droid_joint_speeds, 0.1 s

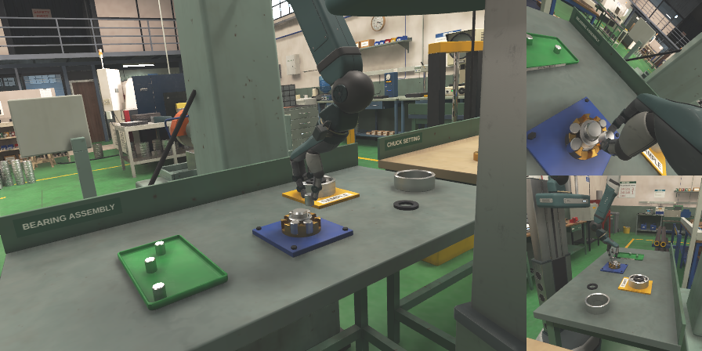R joints -24 76 130 -63 0, 355 148 93, 0 0 -100, 92 40 0, 6, tips 15 31 124, 16 60 125, 7 45 63. Torso joints 969. Base. Camera -348 425 318, 94 -24 -23, -27 -96 -9

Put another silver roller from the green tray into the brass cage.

[0.09, 0.14, -0.12, -0.01, -0.04, 1.00, 0.000, 0.000, 0.000, 0.000, 0.000, 0.000, 0.000, 0.000, 0.000, 0.000, 0.000, 0.000, 0.00]
